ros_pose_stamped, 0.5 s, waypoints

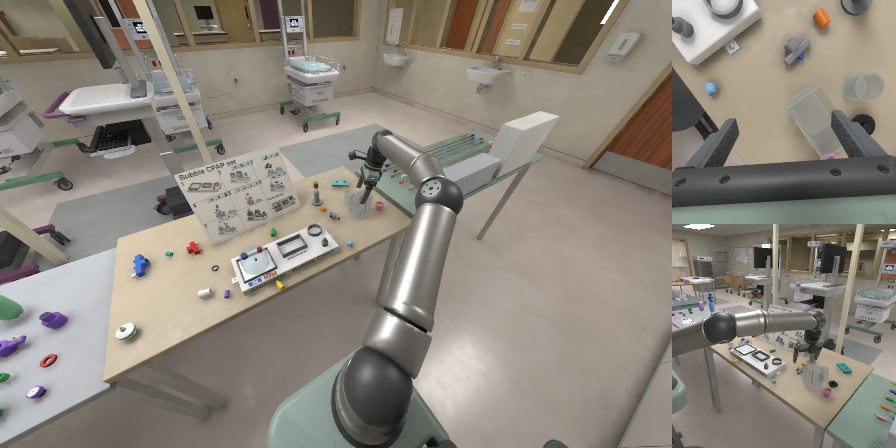R 588 -375 158, 13 24 -96, 88 -48 0, 100. Base. Camera 2 107 705, 61 -38 -69, -52 -85 0
pose: {position: {x: 0.5882, y: -0.3750, z: 0.1583}, orientation: {x: -0.852, y: -0.505, z: -0.116, w: 0.070}}
gripper: {position: 0.1005}
base: {forward: 0.0000, left: 0.0000, turn_left: 0.000}

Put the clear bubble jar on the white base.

pose: {position: {x: 0.5975, y: -0.3889, z: 0.1617}, orientation: {x: -0.894, y: -0.414, z: -0.136, w: 0.102}}
base: {forward: 0.0000, left: -0.0006, turn_left: 0.000}
